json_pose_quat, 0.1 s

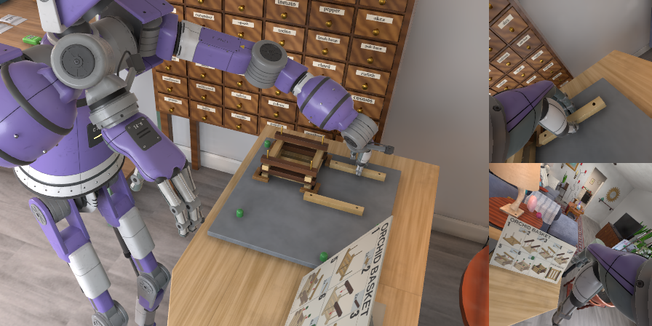R 491 -219 434, 0 0 -100, 100 0 0, 96, tips 15 -12 123, 21 106 124, 4 106 125, -13 107 122. L 520 514 32, 0 0 -100, 26 -97 0, 14, tips 15 -33 125, 24 -62 125, 6 -63 126, -10 -41 65. Base. Camera 883 -581 927, -45 64 -63, 81 59 3
{"right": {"position": [0.491, -0.219, 0.434], "rotation": [0.000, -0.707, -0.707, -0.001], "gripper": 0.096, "thumb": [0.015, -0.012, 0.123], "index": [0.021, 0.106, 0.124], "middle": [0.004, 0.106, 0.125], "ring": [-0.013, 0.107, 0.122]}, "left": {"position": [0.520, 0.514, 0.032], "rotation": [0.001, 0.992, 0.130, 0.000], "gripper": 0.014, "thumb": [0.015, -0.033, 0.125], "index": [0.024, -0.062, 0.125], "middle": [0.006, -0.063, 0.126], "ring": [-0.010, -0.041, 0.065]}, "base": [0.000, 0.000, 0.000]}

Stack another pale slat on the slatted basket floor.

{"left": {"position": [0.520, 0.514, 0.034], "gripper": 0.000, "thumb": [0.017, -0.048, 0.119], "index": [0.023, -0.055, 0.123], "middle": [0.006, -0.056, 0.123], "ring": [-0.010, -0.041, 0.062]}}
